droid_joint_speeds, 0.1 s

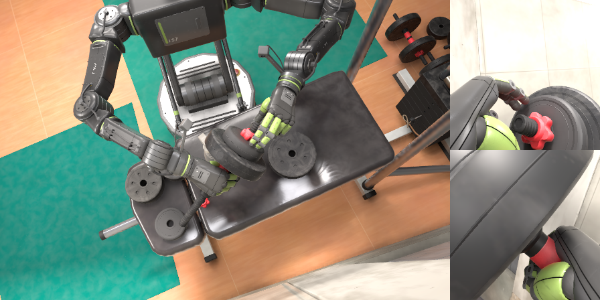R joints 94 22 -74 64 105 -45 12, 649 40 308, 0 59 -81, 81 47 34, 0, tips 11 59 113, 21 40 69, 5 38 68, -9 32 66, -18 30 64. L joints 95 53 -72 101 69 -21 56, 594 110 427, 43 -76 -48, -70 6 -72, 75, tips 15 -2 124, 24 -92 125, 6 -92 125, -10 -40 66, -21 -39 59. Torso joints 214. Base. Camera 901 38 1268, -33 -1 -95, 26 96 -10

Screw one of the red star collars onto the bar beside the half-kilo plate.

[0.00, 0.01, 0.00, 0.01, 0.00, 0.00, 0.00, 1.00, 0.000, 0.000, 0.000, 0.000, 0.000, 0.000, 0.000, 0.000, 0.000, 0.000, 0.000, 0.000, 0.000, 0.000, 0.000, 0.00, 0.00, 0.00, 0.00, 0.00, 0.00, 0.00, 0.22, 0.000, 0.000, 0.000, 0.000, 0.000, 0.000, 0.000, 0.000, 0.000, 0.000, 0.000, 0.000, 0.000, 0.000, 0.000, 0.000, 0.000, 0.000, 0.00]
